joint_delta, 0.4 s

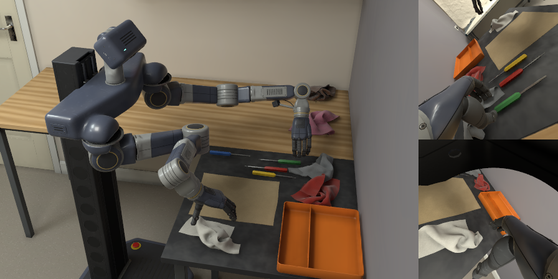R joints -34 86 77 113 -54 -115 -101, 440 -240 142, 0 0 -100, 82 57 0, 96, tips 15 -12 123, 21 106 124, 4 106 125, -13 107 122, -28 104 102. L joints 33 80 -56 26 92 -93 -94, 629 312 65, 7 1 -100, -11 99 0, 32, tips 16 -24 124, 21 -71 125, 4 -72 125, -12 -72 122, -27 -74 109. Torso joints 464. Base. Camera 761 -1295 1129, -25 81 -54, 96 29 -1

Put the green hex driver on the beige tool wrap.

L494483499485489515480499t499500500i500501501m500501501r500501500l500501500 B500500500
